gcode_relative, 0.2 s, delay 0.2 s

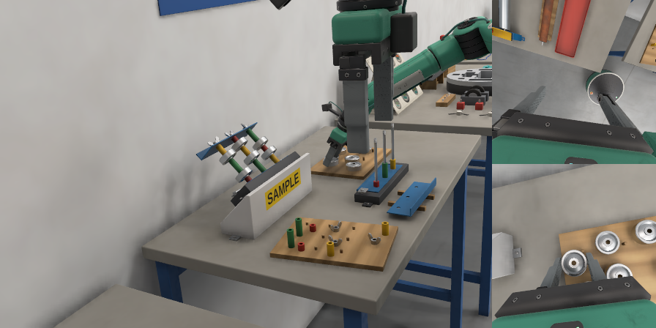R 762 -425 46, 46 -5 -88, -12 -99 -1, 48. L 393 579 453, 0 0 -100, 0 -100 0, 110. Base. Camera 264 1134 611, 43 -84 -32, -90 -43 -10

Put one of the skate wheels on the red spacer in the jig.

T1 G91 G1 X-26.6 Y20.4 Z40.9 A0.0 B0.0 C0.0 S38.0
